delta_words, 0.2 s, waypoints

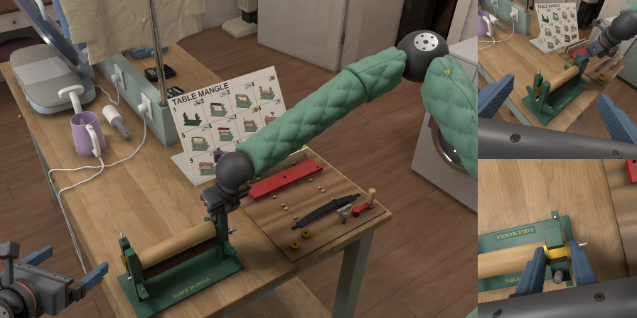R -65 846 865, -23 91 36, 84 0 54, 31. L -311 667 549, 31 37 88, 94 0 -33, 110. Base. Camera 1032, -1 62 79, 100 1 0

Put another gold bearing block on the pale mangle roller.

R down 19 away 1 tipaway 0 close 10 L right 0 B500500500
